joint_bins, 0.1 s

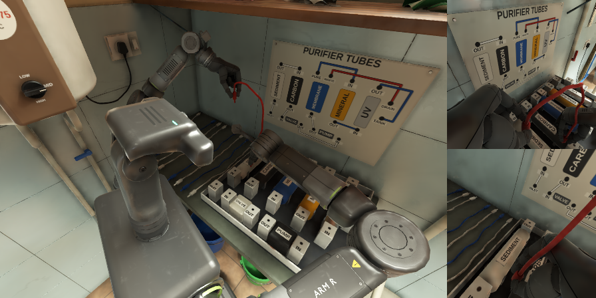R joints 114 13 -89 104 -103 63 -99, 427 139 1049, -11 30 -95, 92 40 2, 7, tips 15 33 124, 24 54 126, 6 56 125, -10 43 56, -22 41 51. L joints 125 65 -74 86 119 -86 33, 447 290 1253, -13 -57 -81, -98 21 0, 2, tips 15 -35 124, 19 -58 126, 7 -45 63, -10 -43 55, -22 -42 50. Torso joints 238. Base. Camera 28 -249 1569, 43 63 -65, 82 -57 0

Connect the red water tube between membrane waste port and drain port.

128 138 129 127 132 128 119 0 128 128 128 128 128 128 128 128 128 128 128 128 128 128 128 128 122 120 129 124 139 132 0 129 126 126 129 131 126 128 128 128 128 128 128 128 128 128 128 128 128 128
